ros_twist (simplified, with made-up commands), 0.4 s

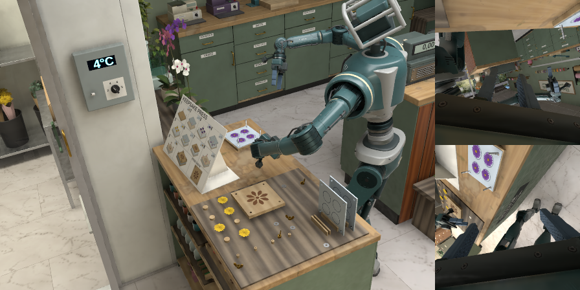R 526 -93 1069, -16 55 -82, 19 -80 -57, 110. L 319 266 985, 3 -92 -39, 88 -16 45, 35. Base. Camera -447 1700 2034, 52 -67 -54, -82 -57 -9

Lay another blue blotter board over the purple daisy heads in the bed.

right_twist: {linear: {x: 0.000, y: 0.000, z: 0.000}, angular: {x: 0.00, y: 0.00, z: 0.00}}
right_gripper: {position: 0.110}
left_twist: {linear: {x: -0.191, y: 0.194, z: 0.064}, angular: {x: -0.31, y: 0.38, z: 0.57}}
left_gripper: {position: 0.035}
cmd_vel: {linear: {x: 0.000, y: 0.000}, angular: {z: 0.000}}
